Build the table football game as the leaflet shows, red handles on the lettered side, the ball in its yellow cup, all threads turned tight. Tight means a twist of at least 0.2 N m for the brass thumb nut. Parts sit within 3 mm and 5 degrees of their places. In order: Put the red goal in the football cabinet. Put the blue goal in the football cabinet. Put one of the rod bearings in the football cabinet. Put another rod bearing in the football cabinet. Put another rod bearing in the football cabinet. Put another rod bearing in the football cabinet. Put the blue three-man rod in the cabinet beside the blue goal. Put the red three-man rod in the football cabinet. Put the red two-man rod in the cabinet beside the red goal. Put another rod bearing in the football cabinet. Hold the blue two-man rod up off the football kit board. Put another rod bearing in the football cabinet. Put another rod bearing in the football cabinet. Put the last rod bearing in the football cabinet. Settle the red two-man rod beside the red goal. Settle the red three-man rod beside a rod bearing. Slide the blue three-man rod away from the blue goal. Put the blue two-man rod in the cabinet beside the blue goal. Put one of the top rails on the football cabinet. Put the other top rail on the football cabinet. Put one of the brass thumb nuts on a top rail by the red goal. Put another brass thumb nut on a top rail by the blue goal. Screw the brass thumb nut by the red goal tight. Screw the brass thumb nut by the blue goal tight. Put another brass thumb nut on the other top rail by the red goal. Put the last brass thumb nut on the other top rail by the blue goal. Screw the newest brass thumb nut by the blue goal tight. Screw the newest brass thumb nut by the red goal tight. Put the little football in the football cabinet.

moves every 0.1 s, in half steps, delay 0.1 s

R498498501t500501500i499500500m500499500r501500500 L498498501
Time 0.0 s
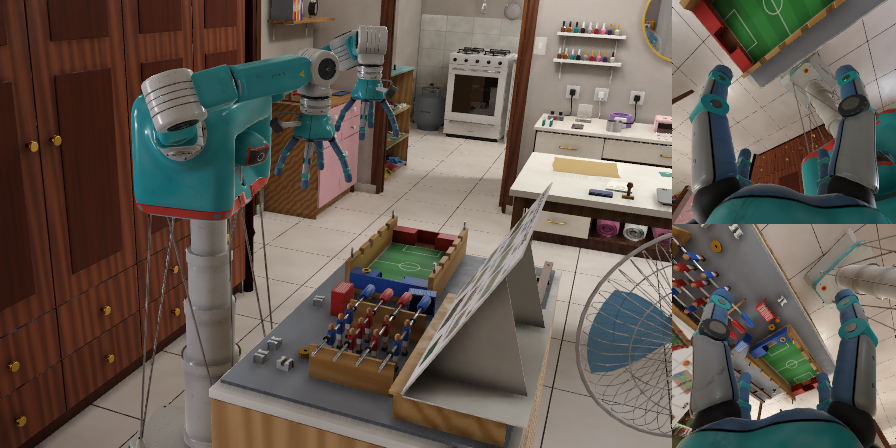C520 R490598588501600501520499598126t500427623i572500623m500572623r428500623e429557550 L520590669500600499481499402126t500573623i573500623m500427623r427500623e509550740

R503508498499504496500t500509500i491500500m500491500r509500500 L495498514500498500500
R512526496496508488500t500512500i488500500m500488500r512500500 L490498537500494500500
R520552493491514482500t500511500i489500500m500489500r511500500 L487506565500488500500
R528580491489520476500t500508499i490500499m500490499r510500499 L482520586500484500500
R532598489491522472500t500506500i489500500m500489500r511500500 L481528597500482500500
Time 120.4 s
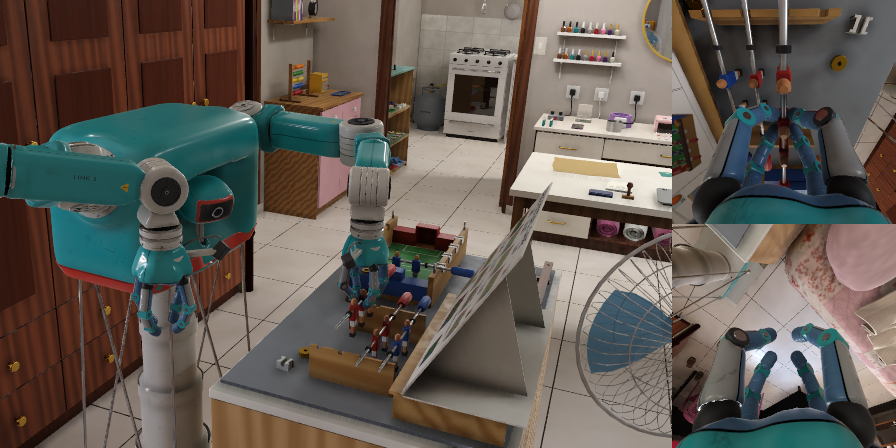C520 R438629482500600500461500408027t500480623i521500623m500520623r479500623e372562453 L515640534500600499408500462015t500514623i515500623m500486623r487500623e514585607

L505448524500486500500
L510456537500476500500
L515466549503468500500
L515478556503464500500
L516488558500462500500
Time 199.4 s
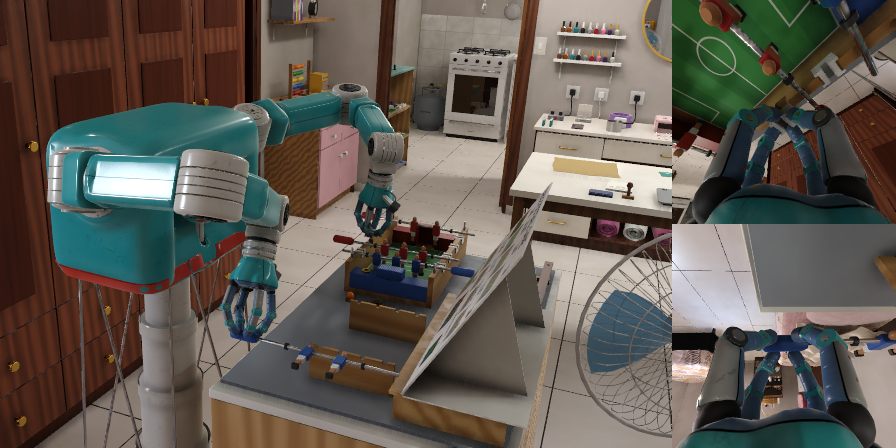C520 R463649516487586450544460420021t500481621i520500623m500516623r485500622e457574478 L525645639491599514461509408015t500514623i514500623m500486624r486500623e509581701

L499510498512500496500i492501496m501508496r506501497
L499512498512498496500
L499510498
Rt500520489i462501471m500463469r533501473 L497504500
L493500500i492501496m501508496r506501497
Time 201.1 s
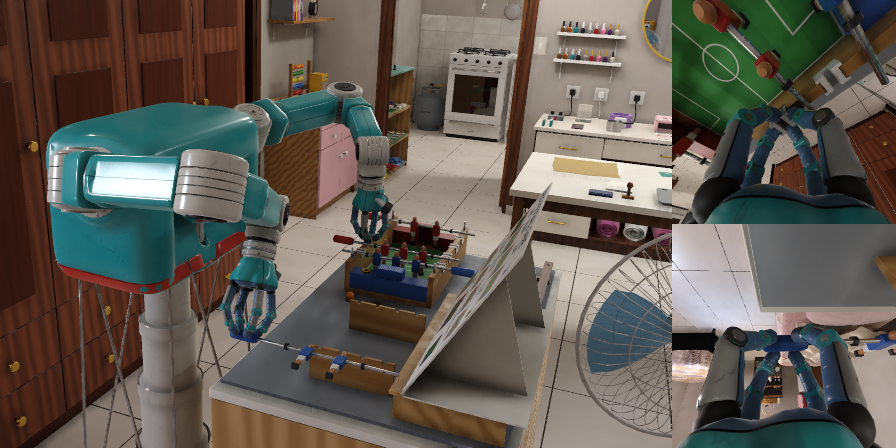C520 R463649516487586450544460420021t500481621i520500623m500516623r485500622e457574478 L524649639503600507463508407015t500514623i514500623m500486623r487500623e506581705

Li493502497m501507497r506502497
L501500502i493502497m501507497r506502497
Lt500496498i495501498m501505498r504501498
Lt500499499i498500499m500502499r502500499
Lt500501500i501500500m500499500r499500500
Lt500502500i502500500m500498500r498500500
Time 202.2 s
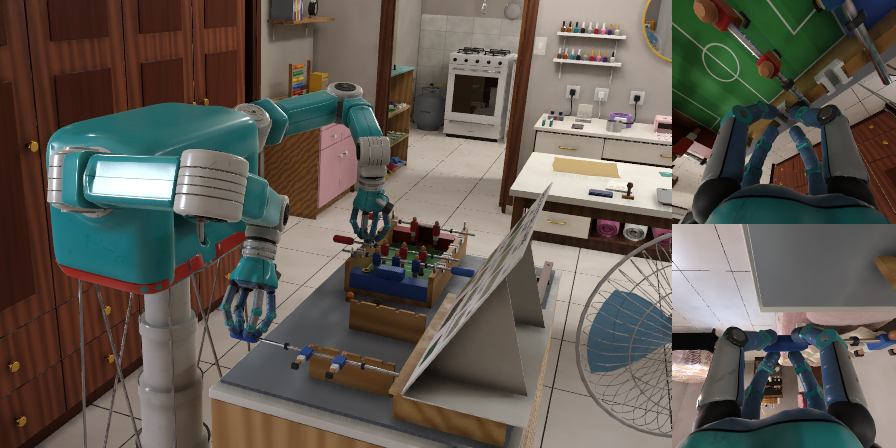C520 R463649516487586450544460420021t500481621i520500623m500516623r485500622e457574478 L524649639502600507463508407024t500518622i519500623m500481623r481500623e506581704

hold
R501498504 L498496501
R504498522502496499500 L498480501t500504502
R508498547502490499500 L500462497
R511500567500484500500 L508454484498504501500t500499500
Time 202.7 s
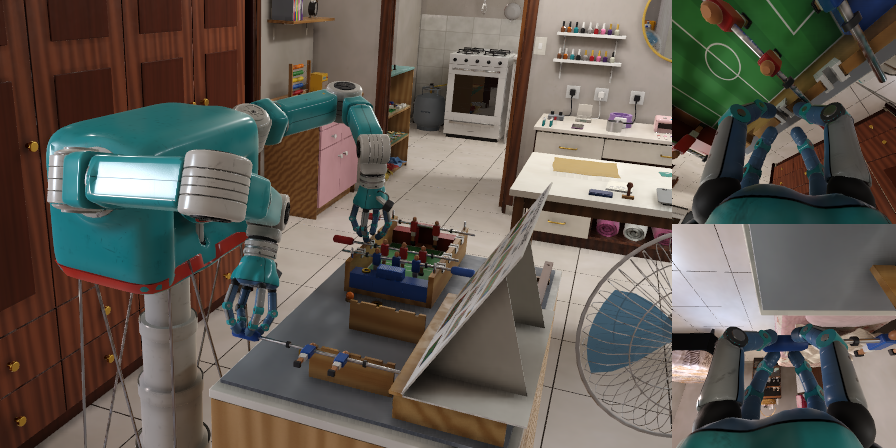C520 R464650519488586451546461420021t500481621i520500623m500516623r485500622e458574479 L524647639502600507463508407030t500523624i520500623m500480623r480500623e506580705

R513500578499482498500 L519454468497508502500t500497499
R515500569499486498500 L531454449494514502500
R511500554500488500500 L538456434492518503500
R510506540502490499500 L536464435492512503500t500499500
R511512532502490499500 L529476448493502500500
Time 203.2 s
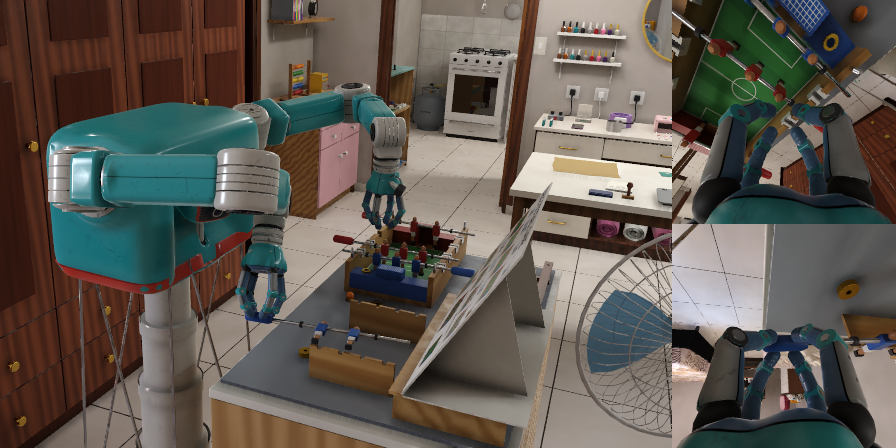C520 R468651537495586449556460428021t500481621i520500623m500516623r485500622e468577497 L532635625500600502453502412028t500521623i520500623m500480623r480500623e514579695

R514522525500492500500 L516492471494488499500
R514528519500492500500 L506502488497478500500
R518526514499492498500 L500504497500482500500
R523520510499492498500
R530512507502492499500
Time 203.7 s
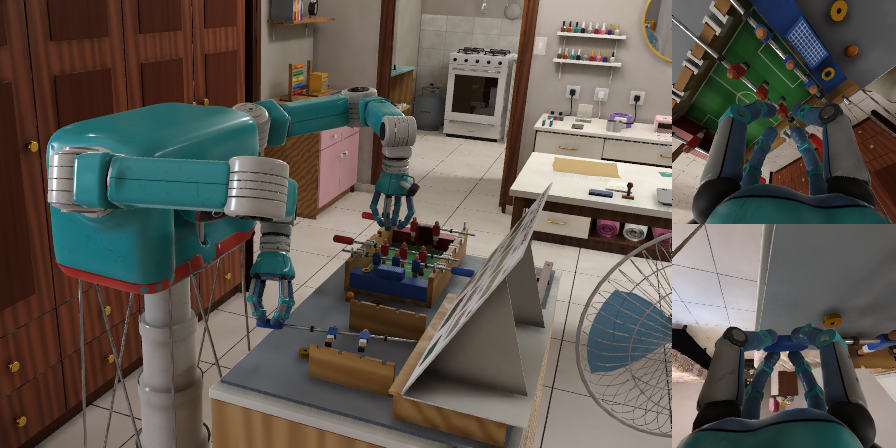C520 R472657541498586449561460432021t500481621i520500623m500516623r485500622e470581502 L535634621500600500463500407027t500520623i520500623m500480623r480500623e516581691

R540504503502492499500
R559500498500490497500
R573502497500488497500
R580502497499488498500
R585502496499486498500
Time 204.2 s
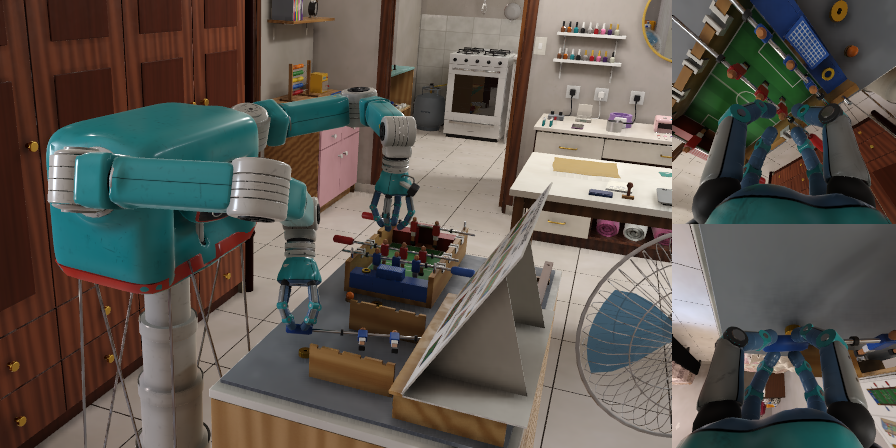C520 R487659542503586449567461437021t500481621i520500623m500516623r485500622e470582504 L535634621500600500463500407027t500520623i520500623m500480623r480500623e516581691

R586502498500486497500
R583502497500486497500
R580502497499488498500
R576502498499488498500
R554500499500490497500
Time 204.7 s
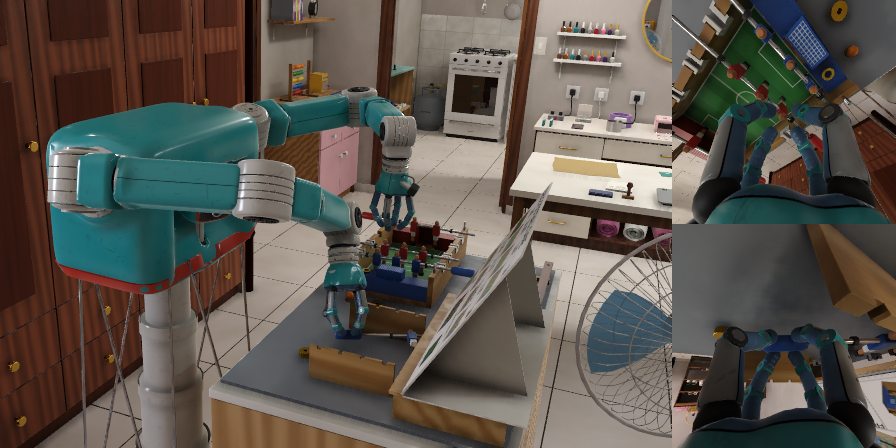C520 R511661541509586450574461446021t500481621i520500623m500516623r485500622e472585510 L535634621500600500463500407027t500520623i520500623m500480623r480500623e516581691

R532498499500494497500
R513496500
hold
hold
hold
R499508498498500501500
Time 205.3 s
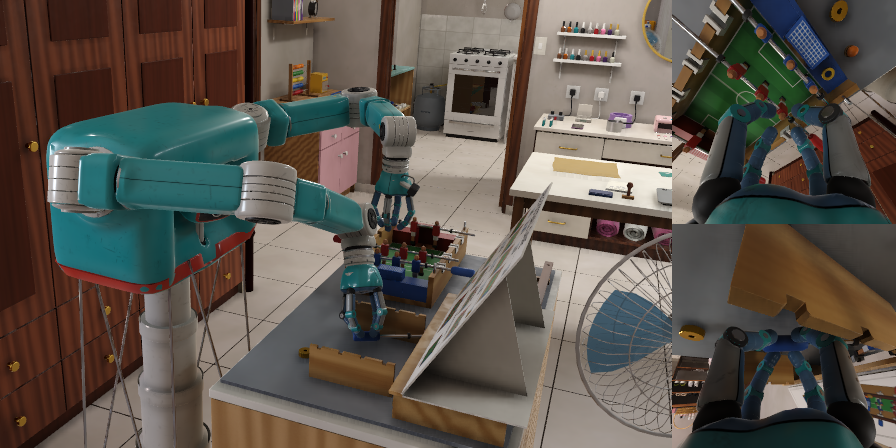C520 R517661541511586450576460448021t500481621i520500623m500516623r485500622e472586513 L535634621500600500463500407027t500520623i520500623m500480623r480500623e516581691

R499518498498500504500
R497520500498500504500
R496516498
R486510498498498501500
R477502500500500500500
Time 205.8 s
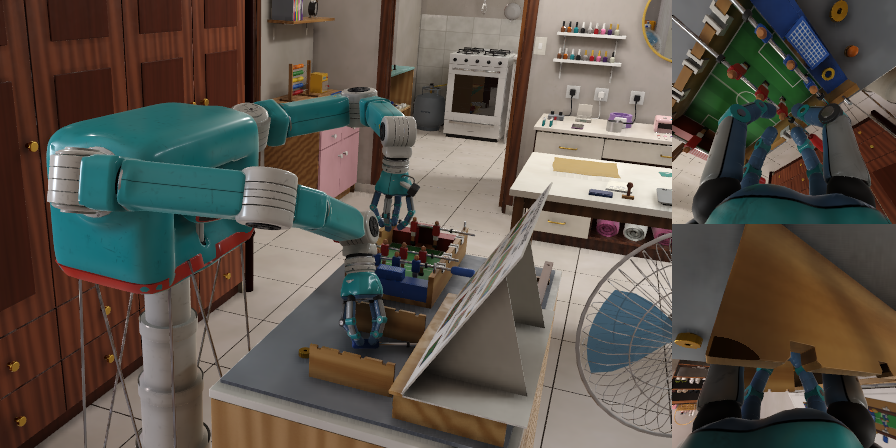C520 R517666540509586449577462449021t500481621i520500623m500516623r485500622e472589514 L535634621500600500463500407027t500520623i520500623m500480623r480500623e516581691

R471496504500504500500
R467496510500510500500t500520490i462501470m500463468r533501473
R460496517500516500500
R454498525500520500500
R450498530500522500500
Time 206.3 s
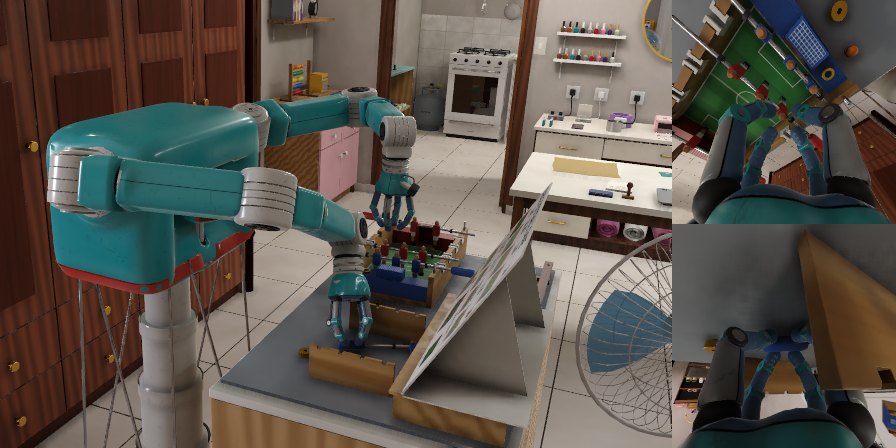C520 R509666542505586449574462444021t500481621i520500623m500516623r485500622e472589513 L535634621500600500463500407027t500520623i520500623m500480623r480500623e516581691

R450498533500522500500
R450498533500522500500
R452496533500522500500
R460496530500518500500
R469496526500514500500
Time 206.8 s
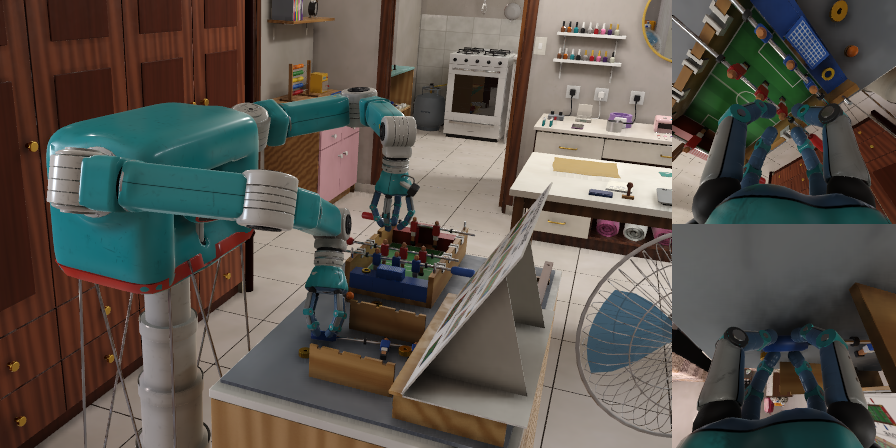C520 R496666550495586449561462430021t500481621i520500623m500516623r485500622e473591517 L535634621500600500463500407027t500520623i520500623m500480623r480500623e516581691

R485490514
R497482502500500497500
R502476496499498496500
R500474497498500494500
R498482501499500496500
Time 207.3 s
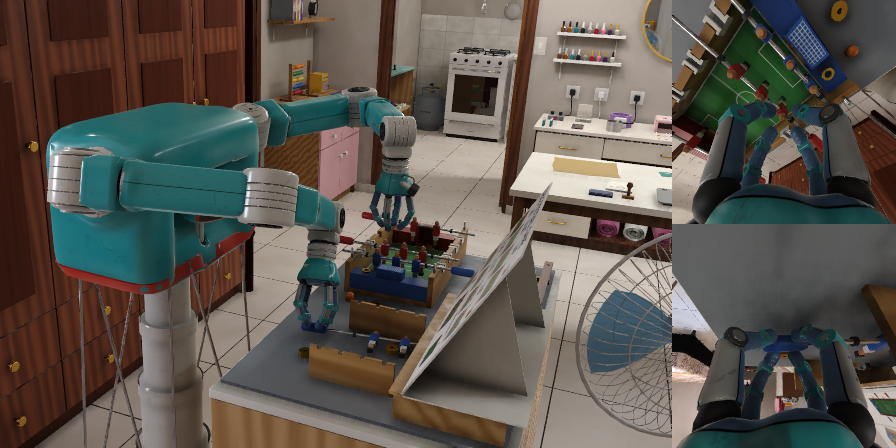C520 R492663553493586449557461427021t500481621i520500623m500516623r485500622e473589517 L535634621500600500463500407027t500520623i520500623m500480623r480500623e516581691

R498492501
hold
Rt500523486i463500472m500464471
R494496499 L498496497t500503500i503500500m500496500r497500500
R476492495 L497488480
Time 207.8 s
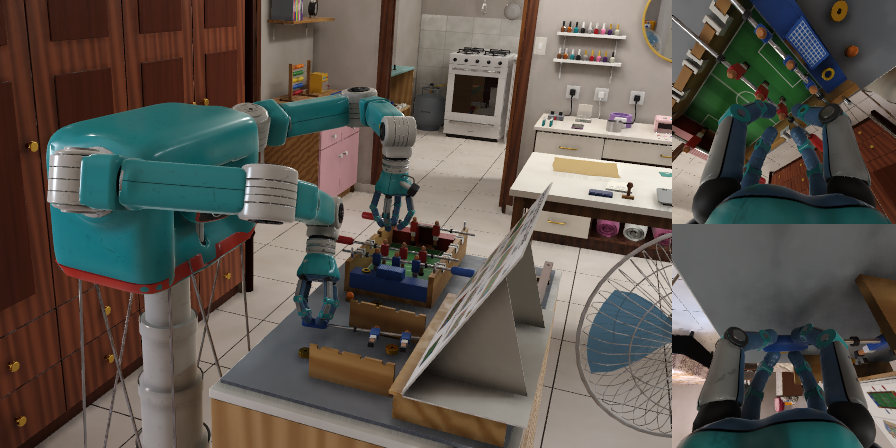C520 R492661553495586449556460427021t500481621i520500623m500516623r485500622e473588517 L535634621500600500463500407027t500520623i520500623m500480623r480500623e516581691

R456490488500502500500 L496480458t500503500r497500500e519492466
R436488481500504500500 L496482428
R422484476501504502500 L493488405
R421476475500504503500 L493494395
R427468473498506501500 L495494394
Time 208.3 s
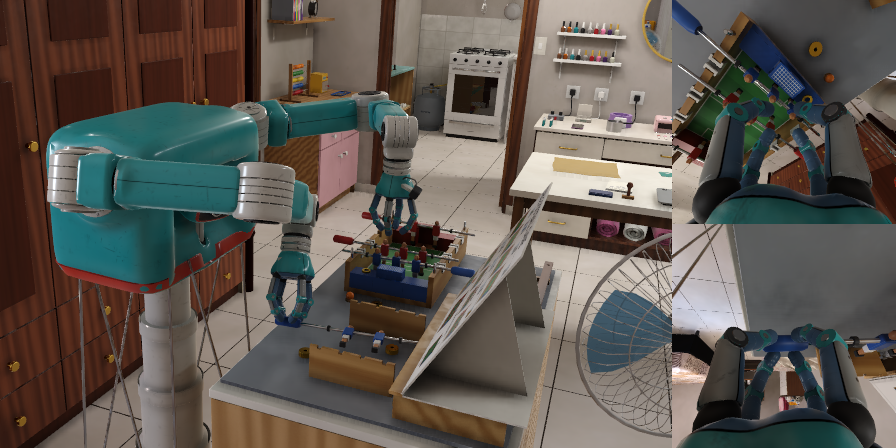C520 R478659548493586449555461426021t500481621i520500623m500516623r485500622e472585510 L534631603500600500463500407034t500524623i523500623m500476623r476500623e522581678

R447458460499508498500 L493494395
R465454444500510497500 L492494393499498498500
R476468428499512498500 L494496392
R480484420500510500500 L495498394
R482492416500508500500 L493500395
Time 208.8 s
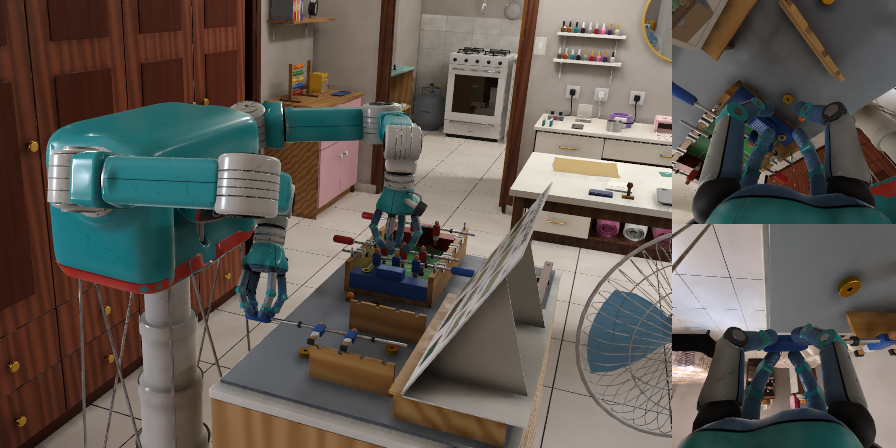C520 R466650534490586450548460422021t500481621i520500623m500516623r485500622e467578495 L532631574500600500464500407035t500524623i523500623m500476623r476500623e527582650

R481494419500508500500 L492500393
R486496435497506500500 L493500395
R491496454497504500500 L494504399499498498500
R493496478 L495518414499488498500
L495536431499478498500
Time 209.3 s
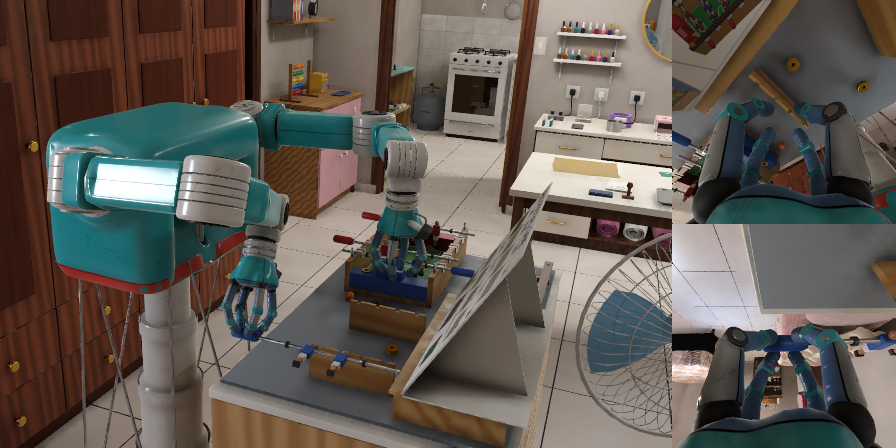C520 R463649516487586450544460420021t500481621i520500623m500516623r485500622e457576478 L531633546500600500465500406035t500524623i523500623m500476623r476500623e521583621

R498498501 L496552458499470498500
L497560482499466498500
L499562496499464498500
L497560500500464500500
L498562501500462500500
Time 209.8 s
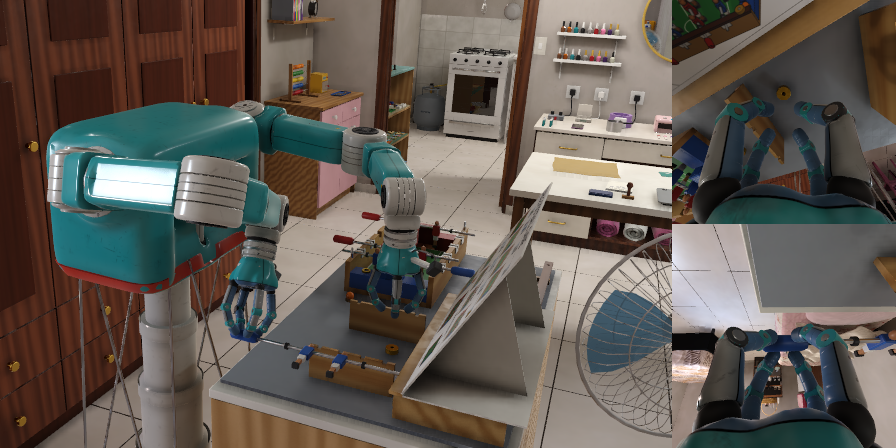C520 R463650516487586450544460420021t500481621i520500623m500516623r485500622e457576477 L531648538500600500495500400035t500524623i523500623m500476623r476500623e516590609

L498560501499464498500
L498552501499470498500
R498496501 L498538501500476500500
L498520501500486500500
hold
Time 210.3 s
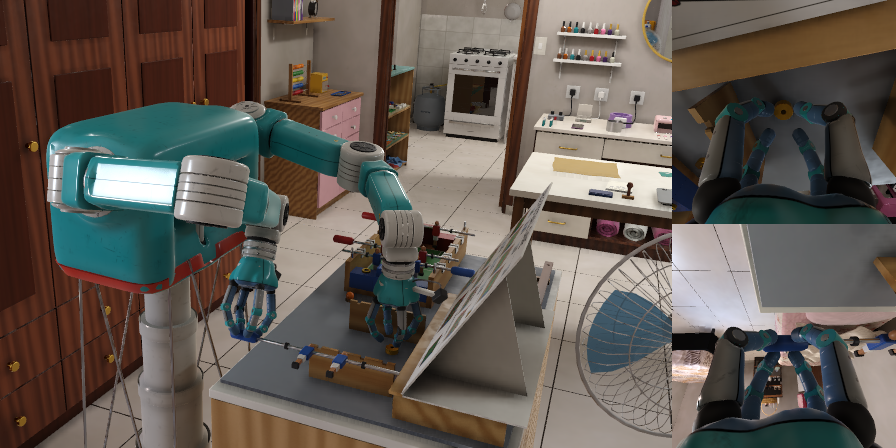C520 R463649516487586450544460420021t500481621i520500623m500516623r485500622e457575477 L531662538500600500523500403035t500524623i523500623m500476623r476500623e514599608

hold
hold
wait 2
L498506501
L500516500
L500522500
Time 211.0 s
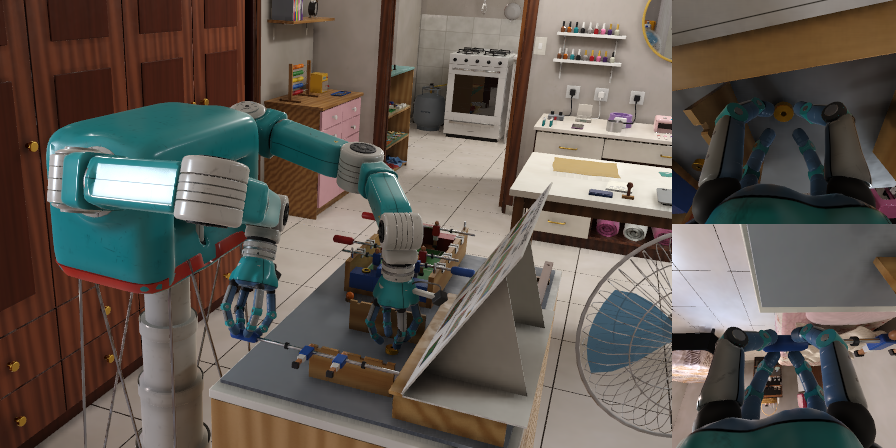C520 R463649516487586450544460420021t500481621i520500623m500516623r485500622e457575477 L531664538500600500523500403035t500524623i523500623m500476623r476500623e514600608

L500518500
L498508501
hold
Lt500496500i497500500m500505500r504500500
L498498501t500489500i489500500m500511500r511500500
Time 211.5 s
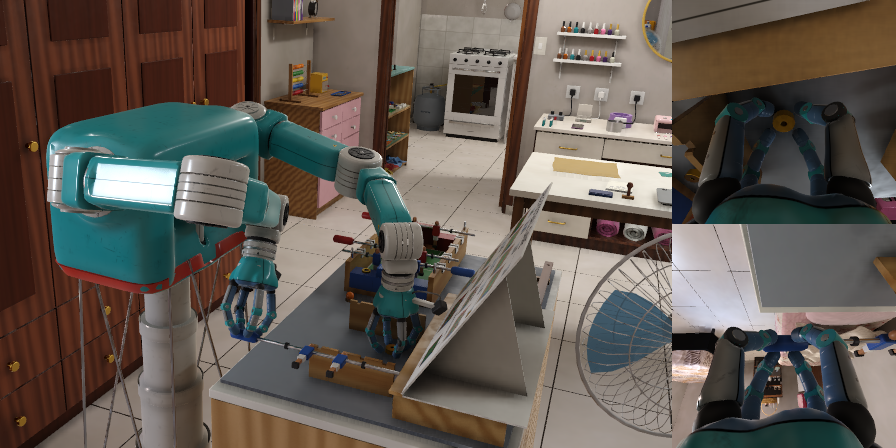C520 R463649516487586450544460420021t500481621i520500623m500516623r485500622e457575477 L531667538500600500523500403035t500524623i523500623m500476623r476500623e513601608

Lt500496499i494500499m500507498r506500498
Lt500498500i498500500m500503500r503500500
Lt500497499i498500499m500504498r504500498
Lt500490497i489500495m500513495r513500495
Lt500485493i480500490m500521489r521500489
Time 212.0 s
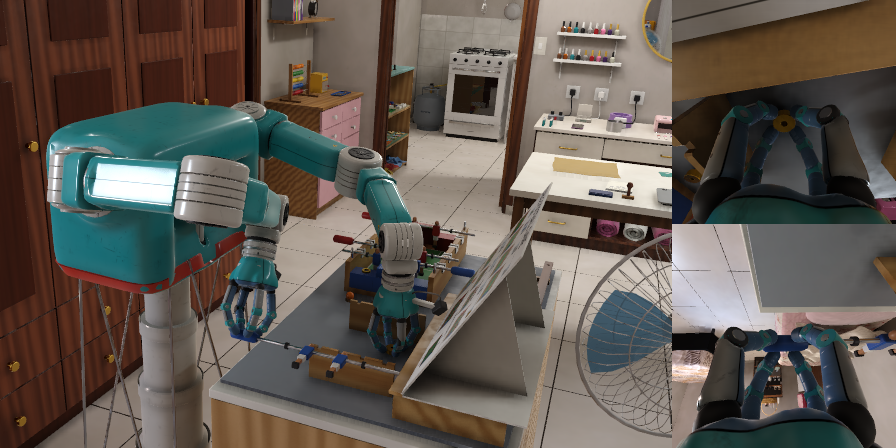C520 R463649516487586450544460420021t500481621i520500623m500516623r485500622e457575477 L531667538500600500523500403023t500518623i518500623m500482623r482500623e513602608

Lt500484491i477500487m500524486r523500487
L498494501i478500488
L498478501i479500488
L498460501
Rt500522487r533501473 L498450501
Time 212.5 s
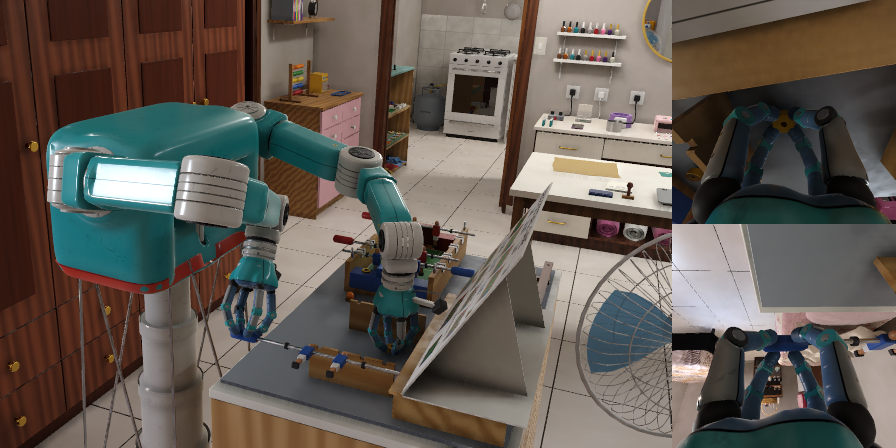C520 R463649516487586450544460420021t500481621i520500623m500516623r485500622e457575477 L531666538500600500523500403019t500515623i516500622m500484623r484500623e513601608

L498448504
L500448510
L503450520500498500500
L506452541500494500500
L511456562500492500500
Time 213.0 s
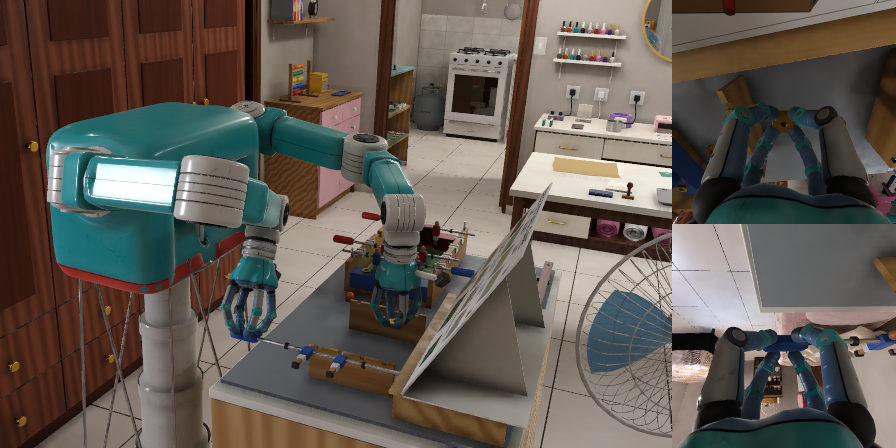C520 R463649516487586450544460420021t500481621i520500623m500516623r485500622e457575477 L531653540500600500524500403019t500515623i516500622m500484623r484500623e517594612

L515468584500490500500
L517484595501490502500
L518500597501488502500
L517512592500490500500
L515532579500498500500
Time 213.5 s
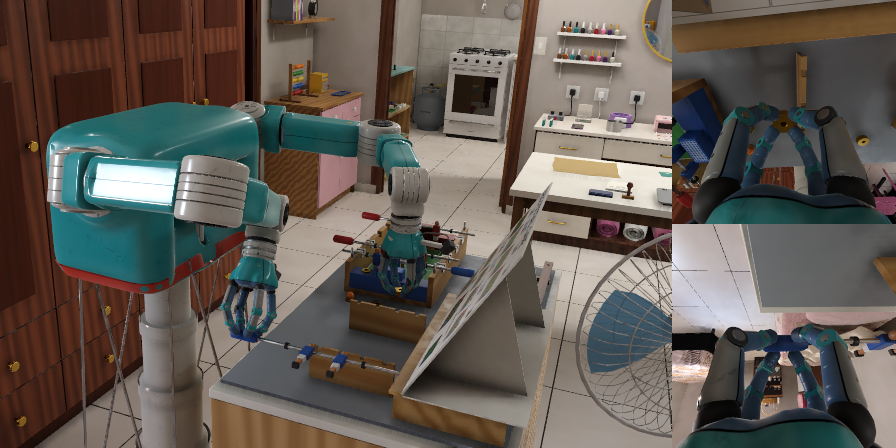C520 R463649516487586450544460420021t500481621i520500623m500516623r485500622e457575477 L536647562500600500533500405019t500515623i516500622m500484623r484500623e526590634

L509546561501508502500
L505556536501518502500
L503560518500526500500
L499554506500526500500
L497544502500522500500
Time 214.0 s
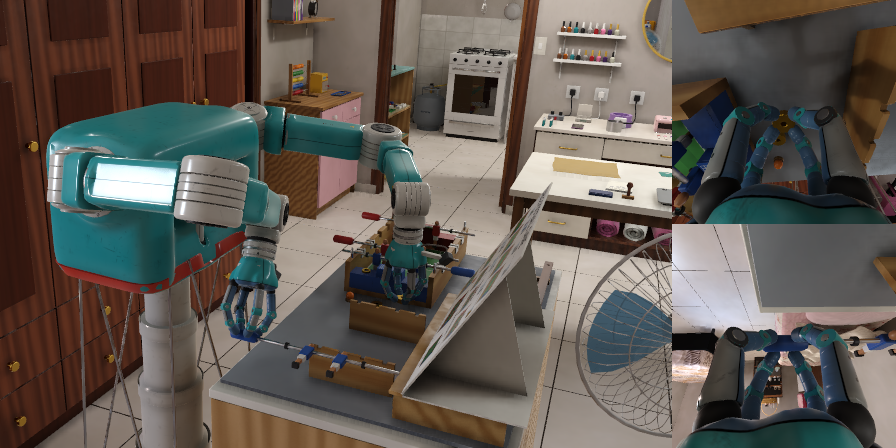C520 R463649516487586450544460420021t500481621i520500623m500516623r485500622e457575477 L539660576500600500523500403019t500515623i516500622m500484623r484500623e527596647

L498530501
L498518501
hold
hold
L498502501500500500500
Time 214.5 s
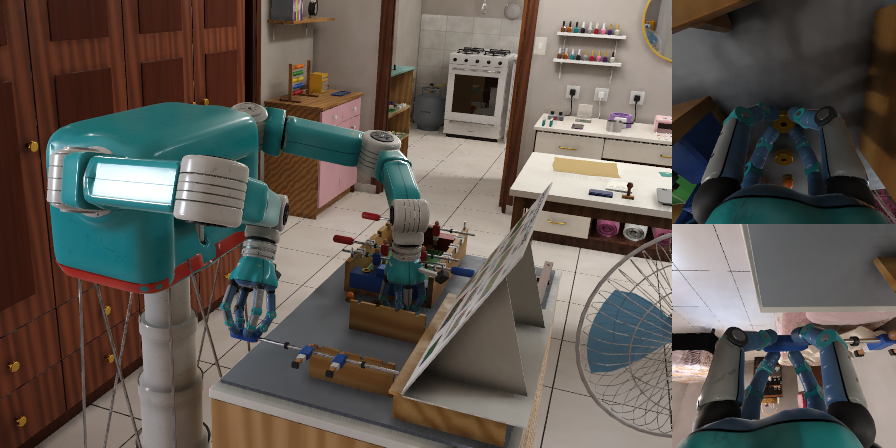C520 R463649516487586450544460420021t500481621i520500623m500516623r485500622e457575477 L539668576500600500513500401019t500516623i516500622m500483623r484500623e526600646

hold
Li479499489r522499488
L498500501i479499489r522499488
Lt500489494i484499492m500518491r517499491
L498498501t500496498i494500497m500506497r506500497
Ri462501471m500464470r533501472 Lt500501500i501500500m500499500r499500500
Lt500502500i502500500m500498500r498500500
Lt500503500i503500500m500497500r497500500
Lt500503500i503500500m500497500r497500500
Li503500500
Lt500502500i502500500m500498500r498500500
R497500502 L497494500t500502500
R492510513500502500500 L497478500i501500500m500499500r499500500
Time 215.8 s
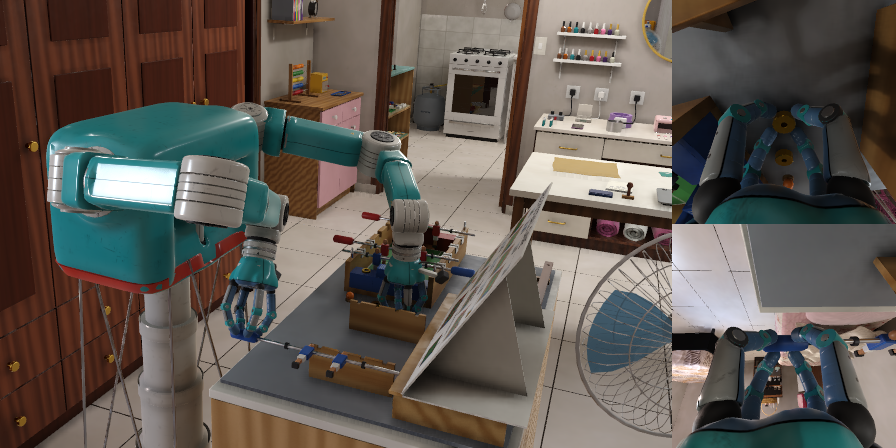C520 R463649516487586450544460420021t500481621i520500623m500516623r485500622e457575477 L539668576500600500513500401028t500520623i521500623m500479623r479500623e526600646

R488520524500504500500 L497460502r499500500
R489526528501504502500e518520521 L495448514500496500500
R495526524501504502500e517518522 L490444530500490500500
R508522511 L483436548500484500500
R522520499 L476430561500480500500
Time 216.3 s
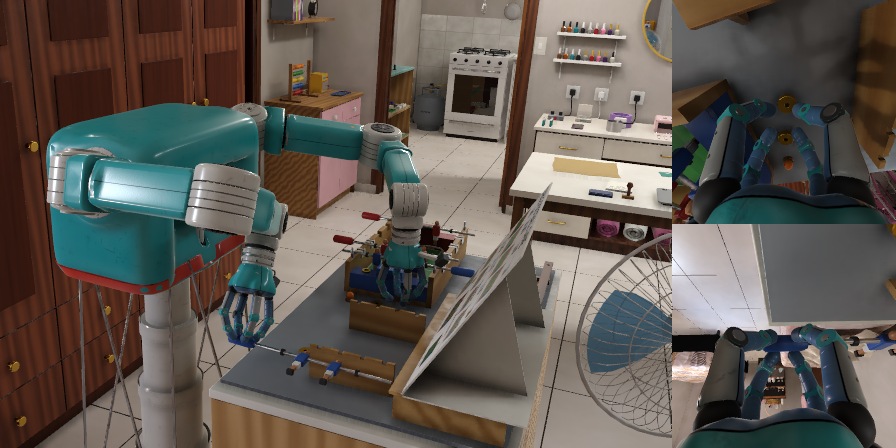C520 R461655521485586451542461418021t500481621i520500623m500516623r485500622e460580482 L538658579500600500516500401030t500522623i521500623m500478623r478500623e527595650

R530516487 L472430569500478500500
R536512481500500497500 L473430570500476500500
R537512480t500521488i462501471r533501473 L473434570501476502500
R536512481 L473438568501478502500
R522506486499500498500 L480454553501492502500
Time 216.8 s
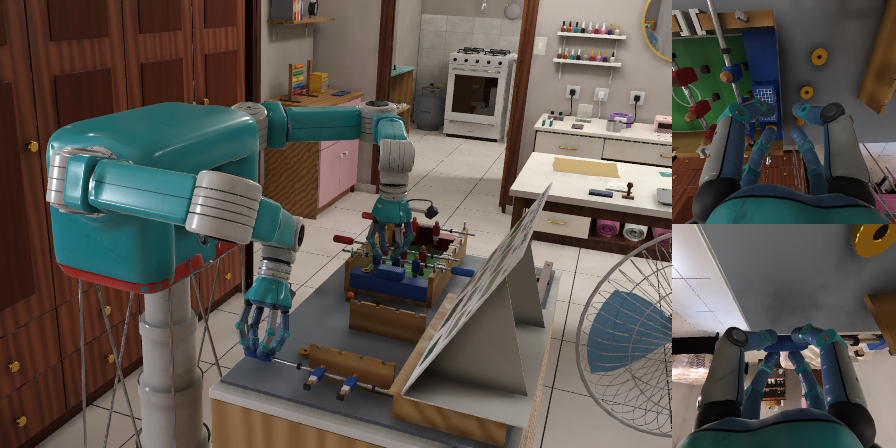C520 R470660518485586451542461418021t500481621i520500623m500516623r485500622e460583481 L531640597500600500536499407031t500522623i521500623m500478623r478500623e525584670

R506500495 L486472538501508502500
L492488519500522500500
L494498509500532500500
L498502504500534500500
L498502501500530500500
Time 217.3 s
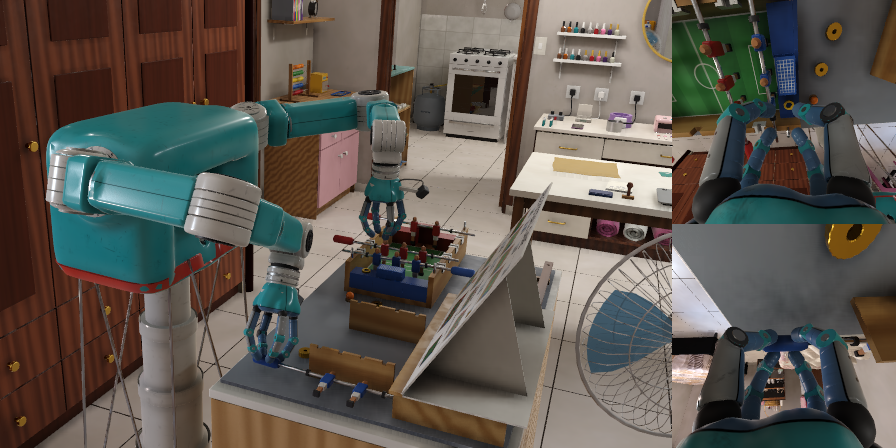C520 R473662516485586451541461418021t500481621i520500623m500516623r485500622e460583481 L528634606500600500524500403031t500522623i521500623m500478623r478500623e522581678

R498496501499500498500 L498502501500518500500
hold
hold
L499496498500500500500
R498500501500500500500i462501471r533501473
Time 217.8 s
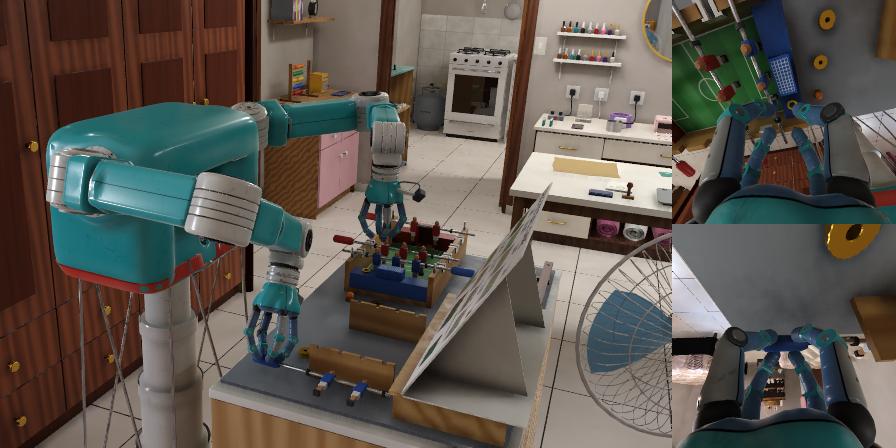C520 R473661516485586451541460418021t500481621i520500623m500516623r485500622e460583481 L528635606500600500513500401031t500522623i521500623m500478623r478500623e522581678

R498510501504500505500i462501471r533501473
R500520500506500511500i462501471r533501473
R502514503503498508500i462501471r533501473 L498498501
R502502506501494502500i462501471r533501473
R498496494500486500500t500523486i463500472m500464471
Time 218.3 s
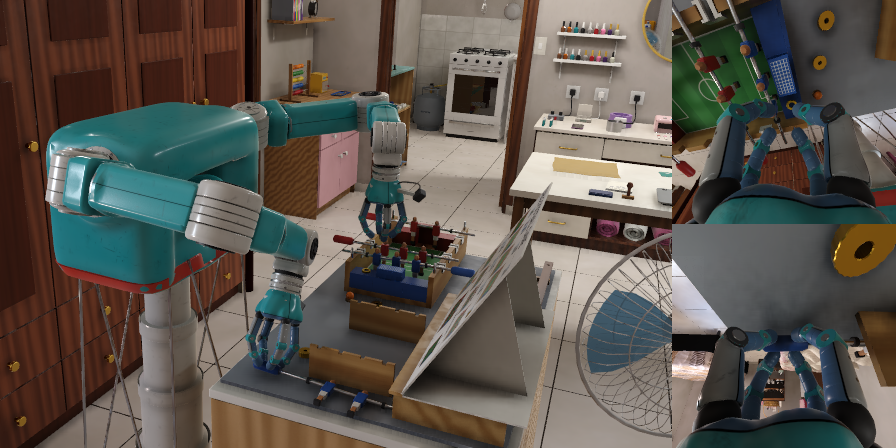C520 R473665517481586453544464417021t500481621i520500623m500516623r485500622e460586481 L528635606500600500513500401031t500522623i521500623m500478623r478500623e522581678

R494498475500480500500
R494498465500476500500
R494498465500476500500
R495498466500476500500
R496498465498476501500
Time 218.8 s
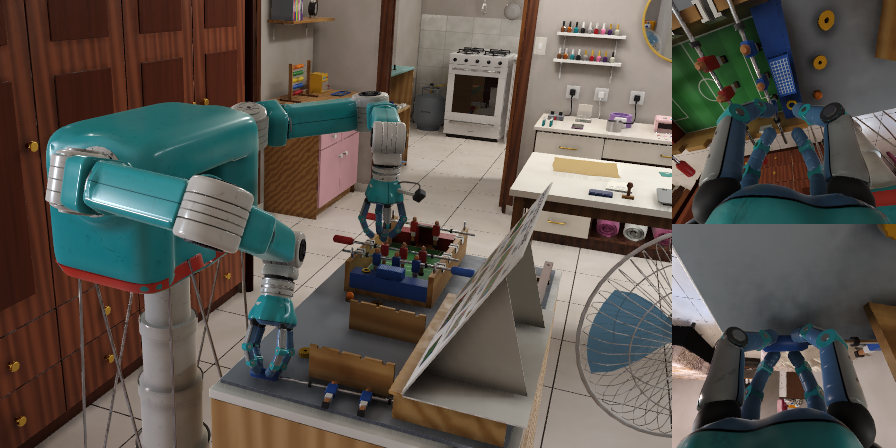C520 R472665510491586450559464427021t500481621i520500623m500516623r485500622e457583477 L528635606500600500513500401031t500522623i521500623m500478623r478500623e522581678

R499496466498476501500
R502496466501476502500
R502498469500478500500
R502498473500482500500
R500496493500494500500
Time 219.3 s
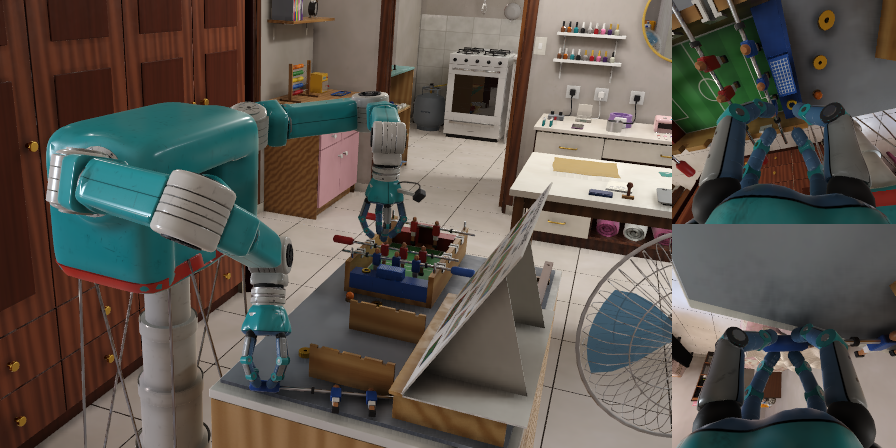C520 R473665501501586449573464441021t500481621i520500623m500516623r485500622e452580470 L528635606500600500513500401031t500522623i521500623m500478623r478500623e522581678

R496492511500506497500
R495484516500510493500t500520488i465500475m500467475r530500477
R496476511500506490500t500515492i471500482m500473482r524500483
R496482505500502493500
R498492501499502496500
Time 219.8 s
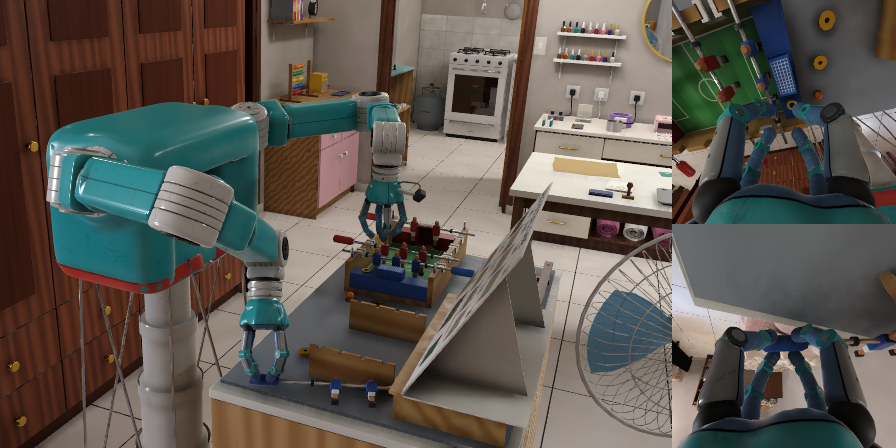C520 R473662502504586449569461439021t500481621i520500623m500516623r485500622e451579470 L528635606500600500513500401031t500522623i521500623m500478623r478500623e522581678

R498496501t500518490i468500479m500470478r527500480
Rt500521488i465500475m500467475r530500477
R495496504t500523486i463500472m500464471r533500473
R480494517500508500500
R464492532498518501500
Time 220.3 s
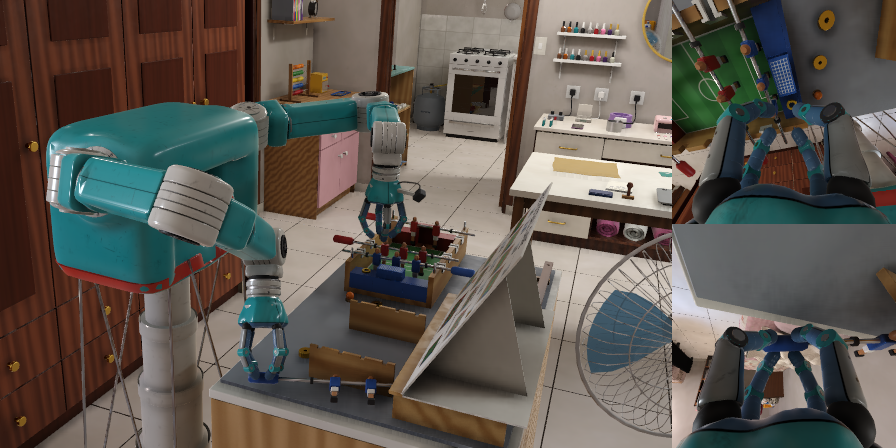C520 R472661503504586449568460438021t500481621i520500623m500516623r485500622e451578470 L528635606500600500513500401031t500522623i521500623m500478623r478500623e522581678

R449488546498526501500
R443484553498528501500
R448472557498522501500
R460460553500514500500
R477458542
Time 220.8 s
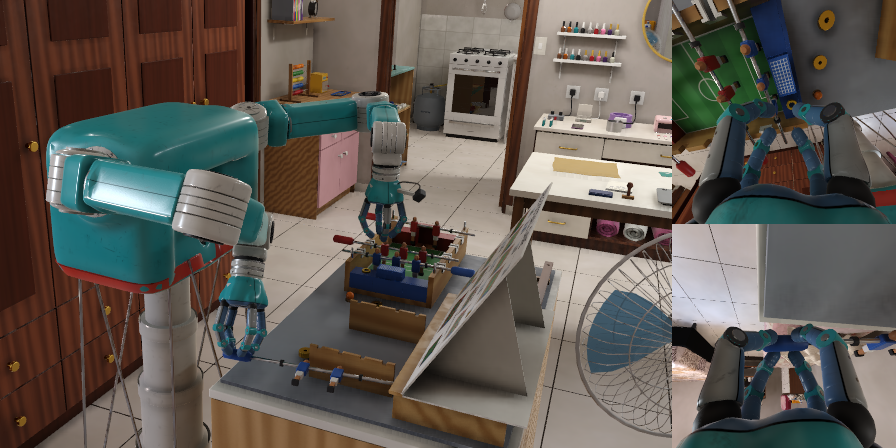C520 R459657515493585448554460426021t500481621i520500623m500516623r485500622e457581477 L528635606500600500513500401031t500522623i521500623m500478623r478500623e522581678

R491464534499502498500
R498476534e520482533
R502486539
R504494545499496498500
R504498552500494500500
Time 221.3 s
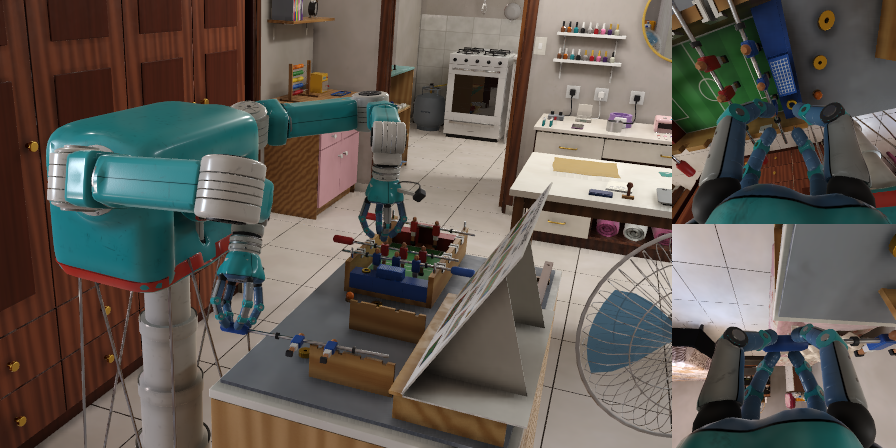C520 R457650526492585448553459426021t500481621i520500623m500516623r485500622e462577485 L528635606500600500513500401031t500522623i521500623m500478623r478500623e522581678

R507504565500494500500e531506567
R508512577502494499500e532494589
R509528576502494499500e527506590
R509542568500496500500
R507546550
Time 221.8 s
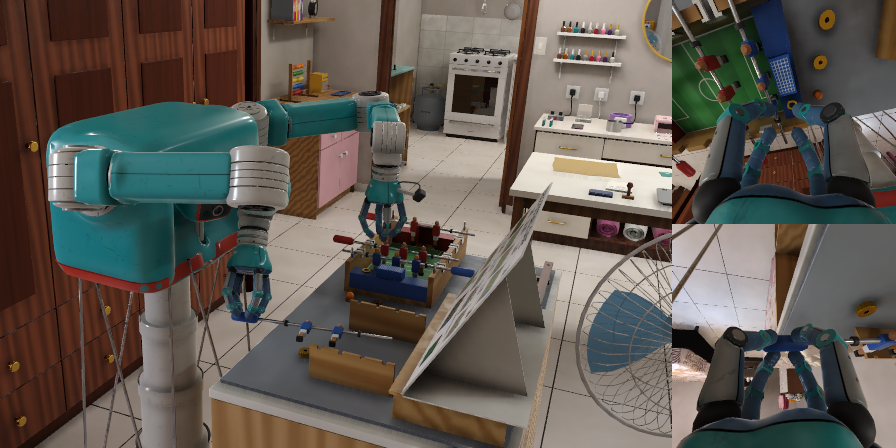C520 R460656544495585448557459429021t500481621i520500623m500516623r485500622e470578504 L528635606500600500513500401031t500522623i521500623m500478623r478500623e522581678

R505536534500498500500
R502518519
hold
R498498501
hold
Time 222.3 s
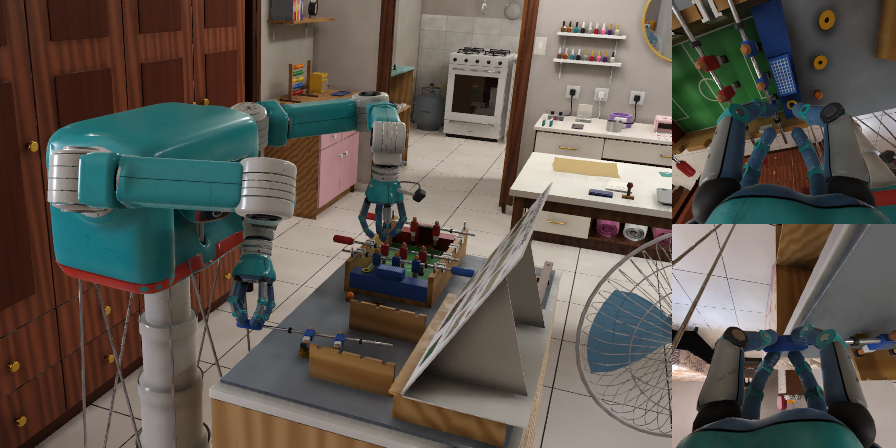C520 R461662550495585447558459429021t500481621i520500623m500516623r485500622e472585513 L528635606500600500513500401031t500522623i521500623m500478623r478500623e522581678

R502496499 L501496504
R524494492502504499500 L506492521
R548494484502510499500 L512488536
R566494475502512499500 L514494539
R577494469502512499500 L513504538
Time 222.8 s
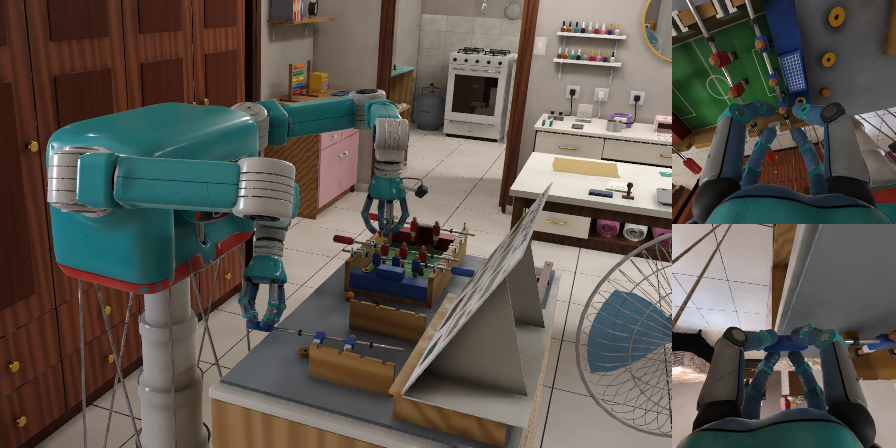C520 R468662548493586449554460426021t500481621i520500623m500516623r485500622e472584511 L530634611500600500513500401031t500522623i521500623m500478623r478500623e521580682

R582494466502510499500 L507506522
R582496469502508499500 L502500509
R580496467500508497500
R580496467500508497500
R581494464503508498500
